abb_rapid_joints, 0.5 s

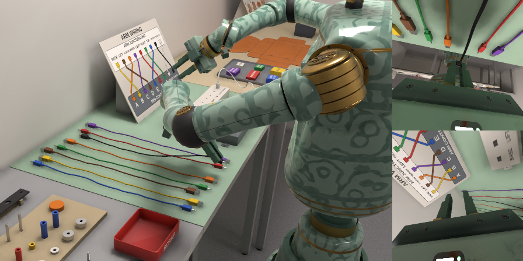R joints 95 52 -101 117 59 -78 31, 569 -221 207, 71 0 -70, -67 30 -68, 27. L joints 66 7 -82 71 144 -129 -69, 345 10 65, -68 2 -74, -3 -100 0, 11. Torso joints 326. Base. Camera 20 1123 729, 30 -84 -45, -93 -37 7
T_ROB_R: MoveAbsJ [94.5,51.8,-100.5,117.5,58.6,-77.9,30.7], vmax, fine, tool0;
T_ROB_R: g_MoveTo 26.9;
T_ROB_L: MoveAbsJ [66.4,6.8,-82.3,70.8,144.3,-129.5,-69.2], vmax, fine, tool0;
T_ROB_L: g_MoveTo 10.9;
Set_torso [326.3];
Set_base [0.0,0.0,0.0];

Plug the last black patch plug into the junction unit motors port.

T_ROB_R: MoveAbsJ [88.7,51.0,-94.3,116.4,58.0,-80.4,69.4], vmax, fine, tool0;
T_ROB_L: MoveAbsJ [78.0,16.2,-81.0,105.2,144.6,-122.2,-48.0], vmax, fine, tool0;
T_ROB_L: g_MoveTo 0.0;
Set_base [0.0,0.1,0.0];
